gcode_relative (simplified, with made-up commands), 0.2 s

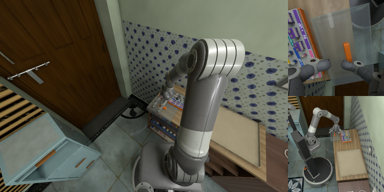R 520 4 951, -3 -3 -100, -66 75 0, 22, tips 0 -24 158, 30 122 159, 0 22 160, -30 124 157. Base. Camera 16 162 1652, 62 4 -78, 7 -100 0

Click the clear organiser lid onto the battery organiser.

G91 G1 X-12.9 Y11.1 Z-0.3 A0.7 B-0.9 C7.7 S22.3
